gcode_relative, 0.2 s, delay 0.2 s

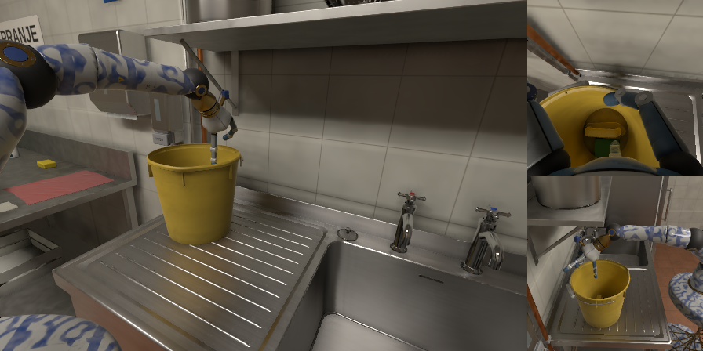R 475 592 1191, 43 60 -67, 47 -79 -40, 142, tips 0 -112 126, -9 -5 132, -101 59 123. Camera 344 -239 1356, 28 90 -33, 96 -29 3

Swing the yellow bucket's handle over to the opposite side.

G91 G1 X14.5 Y9.2 Z-17.2 A-3.3 B1.8 C-0.2 S142.1
M100 (index) -1.1 -0.8 -0.8
M100 (middle) -3.0 1.4 -2.7
